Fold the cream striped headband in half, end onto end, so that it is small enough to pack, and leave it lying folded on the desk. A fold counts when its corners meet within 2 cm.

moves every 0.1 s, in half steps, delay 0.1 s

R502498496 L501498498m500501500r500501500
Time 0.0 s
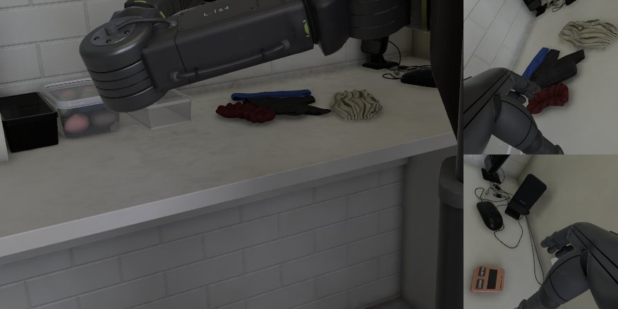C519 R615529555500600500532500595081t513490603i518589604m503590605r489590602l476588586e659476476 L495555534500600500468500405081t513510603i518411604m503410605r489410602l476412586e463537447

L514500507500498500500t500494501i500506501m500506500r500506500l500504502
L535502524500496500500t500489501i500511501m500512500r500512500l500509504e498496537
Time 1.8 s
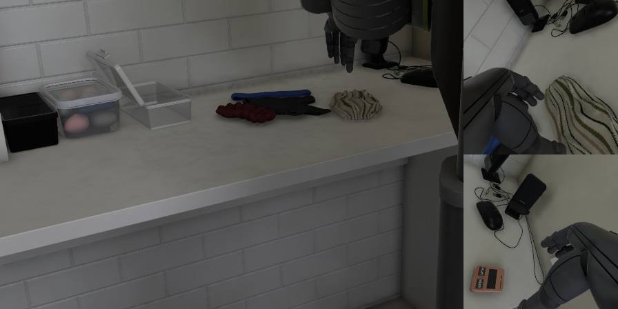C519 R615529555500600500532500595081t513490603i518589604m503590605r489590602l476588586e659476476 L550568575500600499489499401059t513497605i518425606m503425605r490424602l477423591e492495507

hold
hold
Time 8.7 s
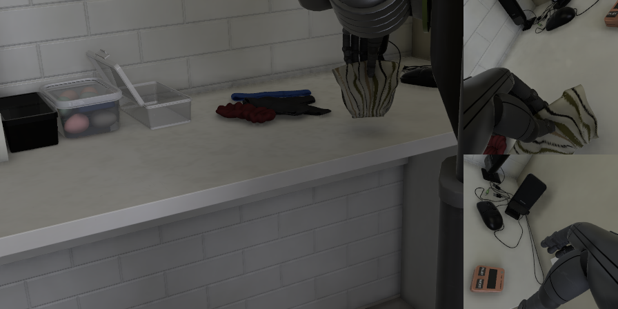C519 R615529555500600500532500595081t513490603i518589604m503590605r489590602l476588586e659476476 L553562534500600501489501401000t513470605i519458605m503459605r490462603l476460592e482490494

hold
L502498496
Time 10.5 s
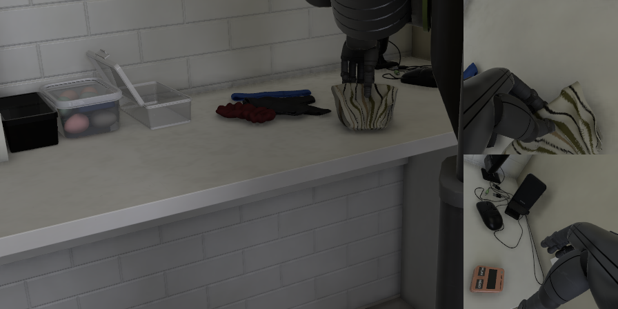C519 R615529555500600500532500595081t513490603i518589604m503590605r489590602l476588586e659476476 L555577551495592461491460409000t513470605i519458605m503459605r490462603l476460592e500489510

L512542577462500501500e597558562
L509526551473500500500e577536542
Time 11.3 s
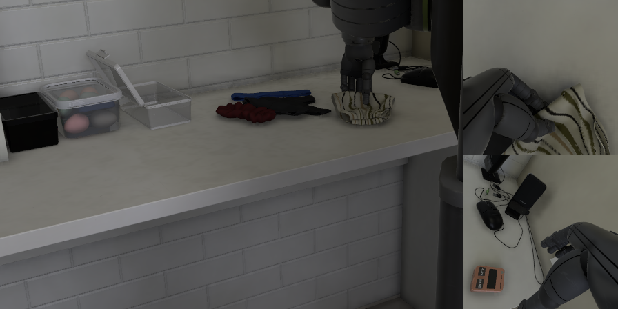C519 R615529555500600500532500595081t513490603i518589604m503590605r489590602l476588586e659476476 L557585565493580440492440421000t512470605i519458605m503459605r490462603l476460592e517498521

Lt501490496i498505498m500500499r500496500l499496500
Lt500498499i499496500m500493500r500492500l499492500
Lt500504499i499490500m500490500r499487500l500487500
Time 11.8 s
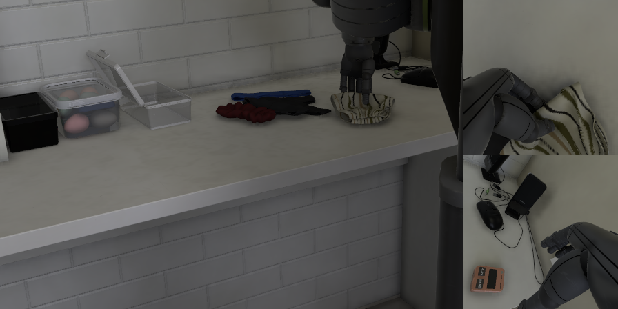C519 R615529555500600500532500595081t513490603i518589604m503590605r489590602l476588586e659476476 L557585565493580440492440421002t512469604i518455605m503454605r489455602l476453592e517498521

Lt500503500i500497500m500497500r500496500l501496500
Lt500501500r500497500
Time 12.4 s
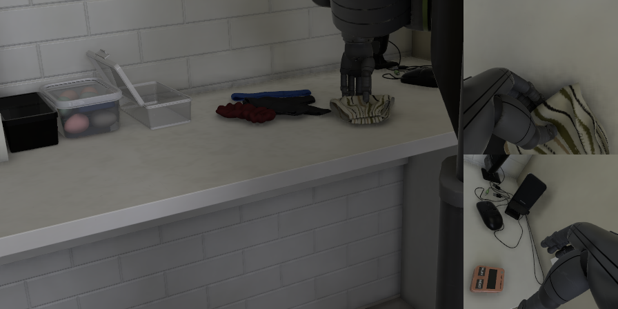C519 R615529555500600500532500595081t513490603i518589604m503590605r489590602l476588586e659476476 L557583566494582444491443418018t513476604i518446605m503445605r489445602l477443592e516496520

L490408489541500498500t500503500i500497500r500497500l500497500e447426448
L476398466546500496500t500506500i500494500m500494500r500494500l500494500e421424429
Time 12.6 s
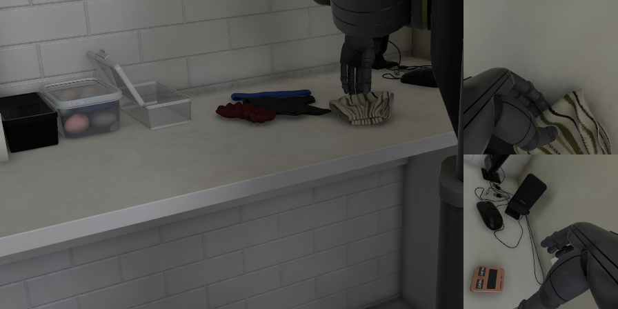C519 R615529555500600500532500595081t513490603i518589604m503590605r489590602l476588586e659476476 L556577566495588452491452413024t513479604i518443605m503442605r489442602l477440592e512490516

L464402445549500495500t500503500i500497500m500497500r500498500l500497500e396442412
L460416427551500496500t500506500i500494500m500495500r500495500l500495500e388462406
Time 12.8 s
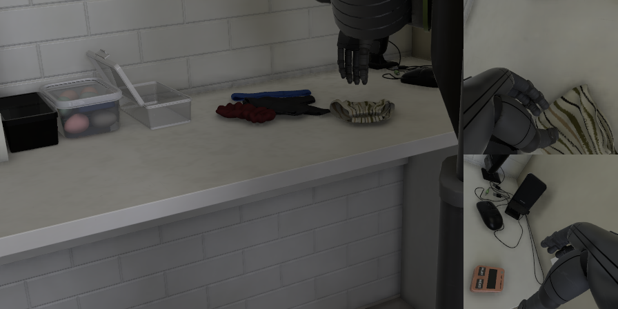C519 R615529555500600500532500595081t513490603i518589604m503590605r489590602l476588586e659476476 L553569564496593464491464407029t513481604i518440605m503439605r489439602l477438592e505484510

L463436420549500495500e394478407
L478458436536502495500
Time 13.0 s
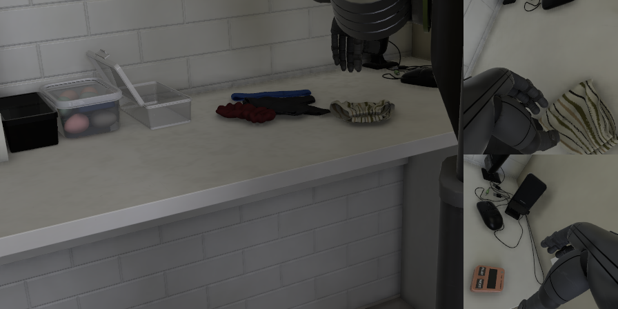C519 R615529555500600500532500595081t513490603i518589604m503590605r489590602l476588586e659476476 L550564560497597475491474404032t513483604i518438605m503438605r489438603l477436592e500482506

hold
hold
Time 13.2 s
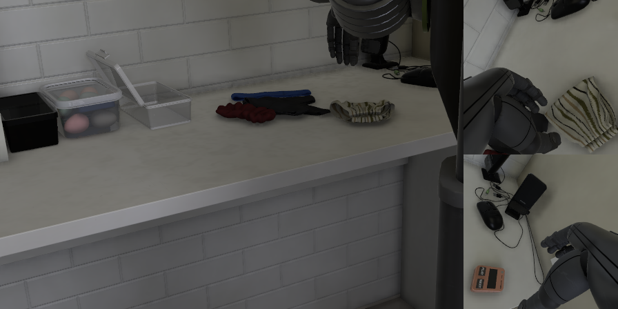C519 R615529555500600500532500595081t513490603i518589604m503590605r489590602l476588586e659476476 L548561554499599486490486402036t513485604i518436605m503436605r489436603l477435592e491481498

hold
hold
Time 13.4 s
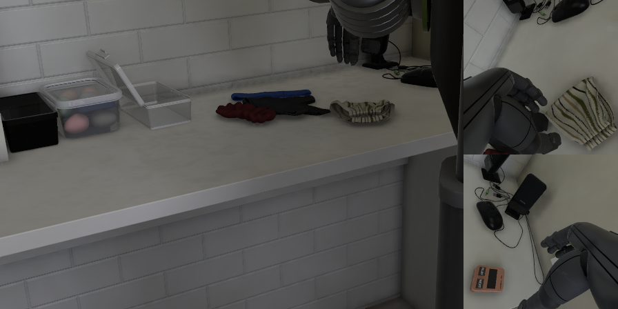C519 R615529555500600500532500595081t513490603i518589604m503590605r489590602l476588586e659476476 L549561554499599486489486402036t513485604i518436605m503436605r489436603l477435592e490481497

L500498496
hold
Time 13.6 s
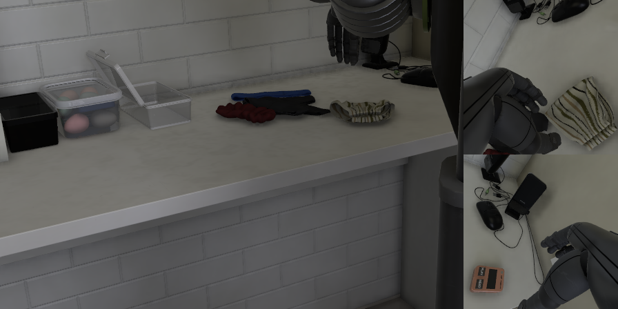C519 R615529555500600500532500595081t513490603i518589604m503590605r489590602l476588586e659476476 L548561554499599486489486402036t513485604i518436605m503436605r489436603l477435592e490481497

hold
hold
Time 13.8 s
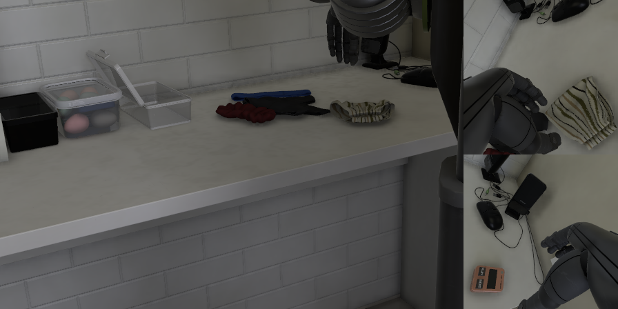C519 R615529555500600500532500595081t513490603i518589604m503590605r489590602l476588586e659476476 L548561554499599486489486402036t513485604i518436605m503436605r489436603l477435592e490481497

hold
hold
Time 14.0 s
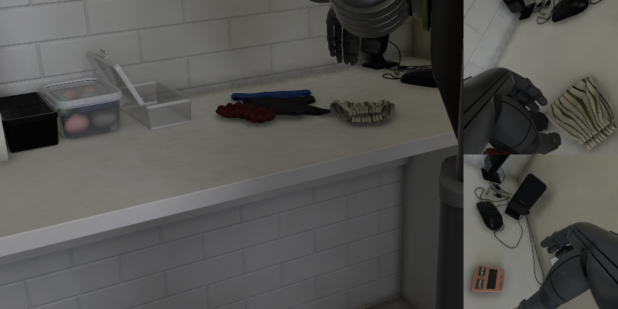C519 R615529555500600500532500595081t513490603i518589604m503590605r489590602l476588586e659476476 L548561554499599486489486402036t513485604i518436605m503436605r489436603l477435592e490481497

hold
hold
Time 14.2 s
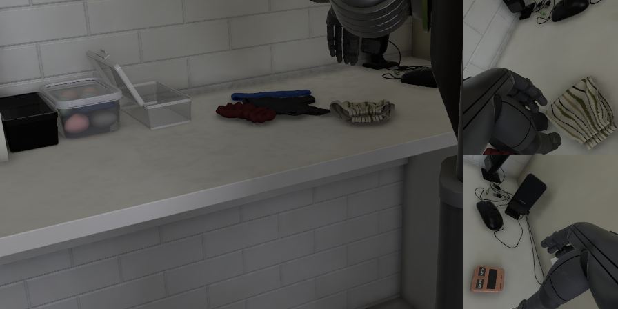C519 R615529555500600500532500595081t513490603i518589604m503590605r489590602l476588586e659476476 L548561554499599486489486402036t513485604i518436605m503436605r489436603l477435592e490481497

hold
hold
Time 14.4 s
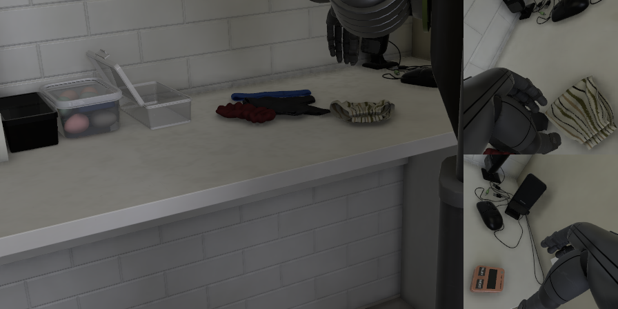C519 R615529555500600500532500595081t513490603i518589604m503590605r489590602l476588586e659476476 L548561554499599486489486402036t513485604i518436605m503436605r489436603l477435592e490481497

done
